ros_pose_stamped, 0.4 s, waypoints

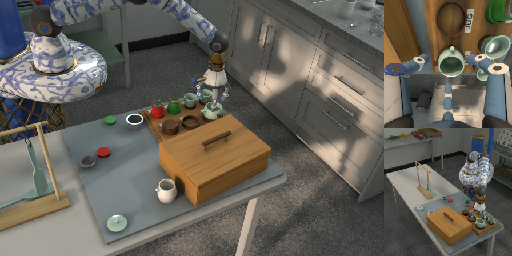R 622 222 123, 1 0 -100, -41 91 -1, 82, tips 0 -49 146, 42 25 146, -43 25 147. Base. Camera 997 -916 979, -28 71 -64, 91 42 6
pose: {position: {x: 0.6217, y: 0.2215, z: 0.1234}, orientation: {x: -0.209, y: 0.978, z: -0.003, w: 0.005}}
gripper: {position: 0.0825}
thumb: {thumb_x: 0.0000, thumb_y: -0.0494, thumb_z: 0.1463}
index: {index_x: 0.0421, index_y: 0.0245, index_z: 0.1461}
middle: {middle_x: -0.0427, middle_y: 0.0252, middle_z: 0.1467}
base: {forward: 0.0000, left: 0.0000, turn_left: 0.000}

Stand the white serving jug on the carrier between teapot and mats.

pose: {position: {x: 0.6288, y: 0.0824, z: 0.1751}, orientation: {x: -0.100, y: 0.995, z: -0.002, w: 0.000}}
gripper: {position: 0.0827}
thumb: {thumb_x: 0.0000, thumb_y: -0.0497, thumb_z: 0.1463}
index: {index_x: 0.0426, index_y: 0.0248, index_z: 0.1461}
middle: {middle_x: -0.0429, middle_y: 0.0241, middle_z: 0.1467}
base: {forward: 0.0000, left: 0.0001, turn_left: 0.000}
